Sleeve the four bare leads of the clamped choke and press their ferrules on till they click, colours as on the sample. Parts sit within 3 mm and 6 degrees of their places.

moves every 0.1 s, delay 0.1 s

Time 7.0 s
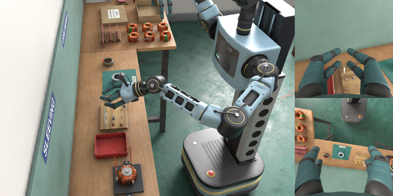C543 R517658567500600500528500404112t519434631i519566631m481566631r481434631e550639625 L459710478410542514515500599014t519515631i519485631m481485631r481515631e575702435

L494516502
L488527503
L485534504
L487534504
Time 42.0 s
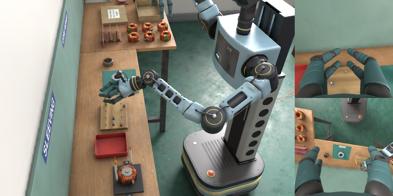C543 R517658567500600500528500404112t519434631i519566631m481566631r481434631e550639625 L453726505409541502503501600013t519515631i519485631m481485631r481515631e561718458

L496515521501503499500
L499509509
hold
hold
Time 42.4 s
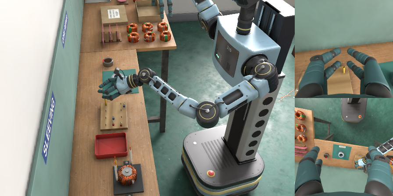C543 R517658567500600500528500404112t519434631i519566631m481566631r481434631e550639625 L451731512409542506506500600013t519515631i519485631m481485631r481515631e560719462

hold
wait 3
L501499498
hold
hold
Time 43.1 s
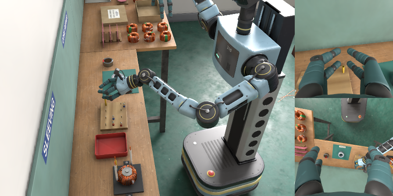C543 R517658567500600500528500404112t519434631i519566631m481566631r481434631e550639625 L451731512409542506507500600013t519515631i519485631m481485631r481515631e560719462

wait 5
L502505500
L502511500
L502515500
L501515499
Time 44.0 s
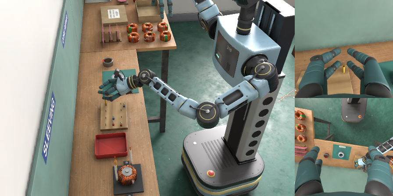C543 R517658567500600500528500404112t519434631i519566631m481566631r481434631e550639625 L451733512410542506506500600013t519515631i519485631m481485631r481515631e561721462

hold
L501506500
hold
Lt500495500i500505500m500505500r500495500
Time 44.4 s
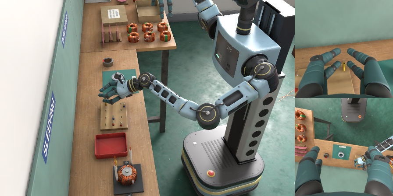C543 R517658567500600500528500404112t519434631i519566631m481566631r481434631e550639625 L451736512410542506506500600013t519515631i519485631m481485631r481515631e561722462

hold
Lt500495500i500505500m500505500r500495500
Lt500495500i500505500m500505500r500495500
Lt500495500i500505500m500505500r500495500
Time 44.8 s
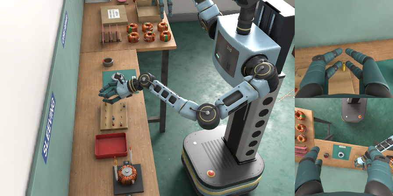C543 R517658567500600500528500404112t519434631i519566631m481566631r481434631e550639625 L451736512409542506506500600003t519510631i519490631m481489631r481511631e561722462

Lt500495500i500505500m500501500r500499500
Lt500498499i500504498m500506497r500494497
Lt500497497i500507496m500509495r500491495
Lt500499498i500504497m500506497r500494497
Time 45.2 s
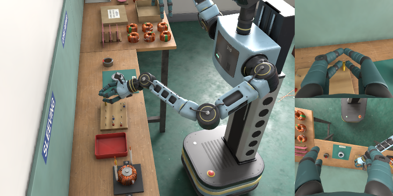C543 R517658567500600500528500404112t519434631i519566631m481566631r481434631e550639625 L451736512409542506507500600000t519506631i519493631m481491631r481510632e561722462

Li500503498
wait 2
L501486499
L502472499e495486496
L502452499e492477495
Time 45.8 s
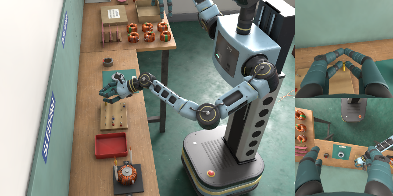C543 R517658567500600500528500404112t519434631i519566631m481566631r481434631e550639625 L451735512409542506507500600000t519507630i519494630m481491631r481510631e561721462

L503440496e491472494
L506437484e496472487
L511442469500499500500e503476478
L517457452500496500500e513484468
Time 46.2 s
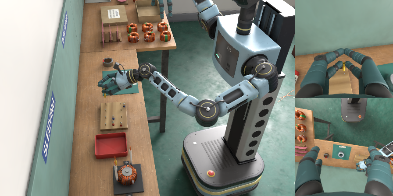C543 R517658567500600500528500404112t519434631i519566631m481566631r481434631e550639625 L452718510409542506506500600000t519507630i519494630m481491631r481510631e559713458

L521471439500494500500e521491462
L524481432500493500500e527496460
L525486428500493500500e530496460
L525488427500493500500e534497461
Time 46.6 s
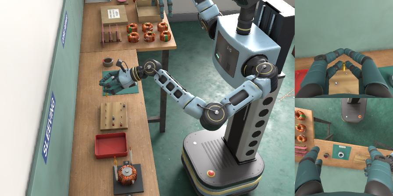C543 R517658567500600500528500404112t519434631i519566631m481566631r481434631e550639625 L458708489409542500500500600000t519507630i519494630m481491631r481510631e567710446

L525490427500493500500e536497463
L525490427500493500500e537496466
L525490427499493500500e537494469
L524489427499493500500e537492472
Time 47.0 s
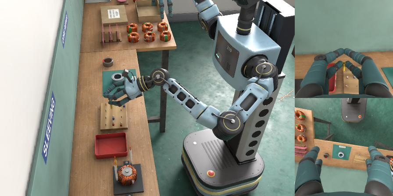C543 R517658567500600500528500404112t519434631i519566631m481566631r481434631e550639625 L465705469409542495494500600000t519507630i519494630m481491631r481510631e578709435

L525489428500493500500
L525489428500492500500
L525489428500492500500
L525489428500493500500
